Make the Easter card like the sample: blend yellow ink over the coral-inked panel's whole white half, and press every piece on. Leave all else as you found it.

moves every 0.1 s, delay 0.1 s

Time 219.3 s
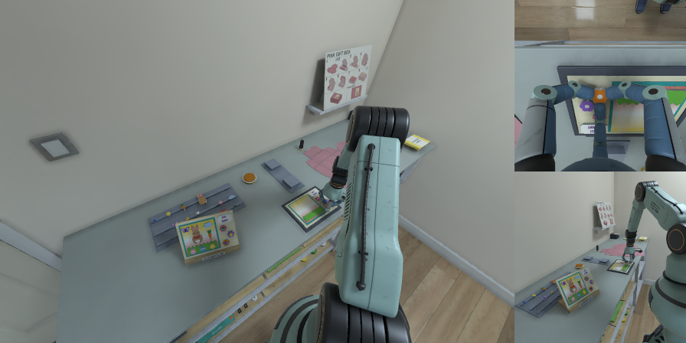C543 R585687384500600500400500494019t500482632i515508633m485509633e564555336

hold
R500501500
hold
hold
Rt500502499i497499499m504497497
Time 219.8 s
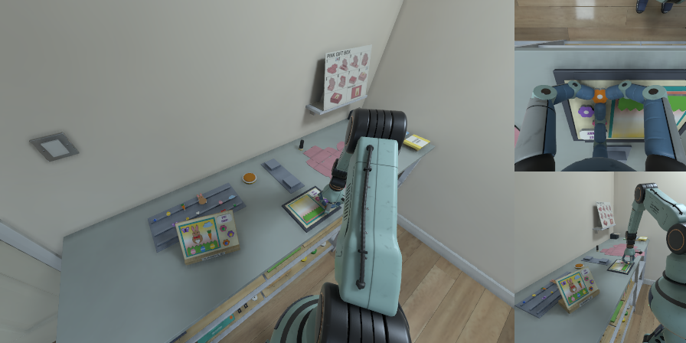C543 R585689384500600500400500494020t500482632i515508632m485509633e564556336

Rt500501499i499500499m502499499
Rt500499500i501501500m499501500
Rt500497500i503502500m497502500
Rt500496500i504502500m496502500
Rt500497500
Ri502501500m498501500
Ri501501500
hold
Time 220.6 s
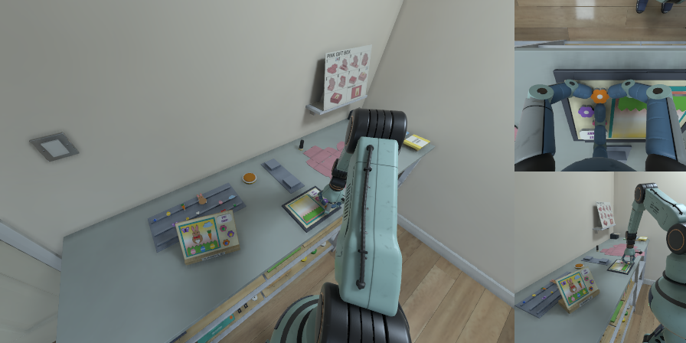C543 R585689384500600500400500494028t500478632i519511633m481511633e564556336

R500497500
R500493500
hold
R500499500
hold
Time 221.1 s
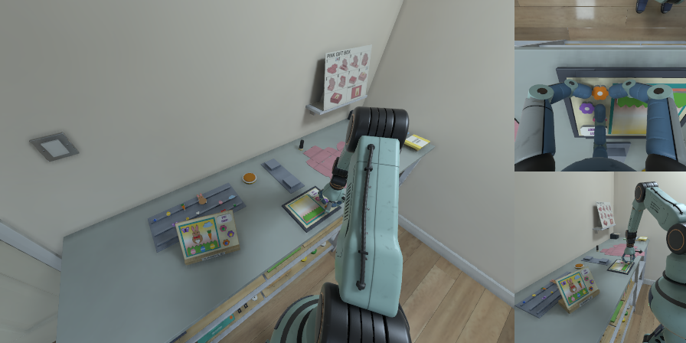C543 R585687384500600500400500494028t500478632i519511633m481511633e564555335

hold
Rt500505501i496498500m505498500
hold
Rt500505500i496498500m505497500
Rt500504500i496497500m505497500
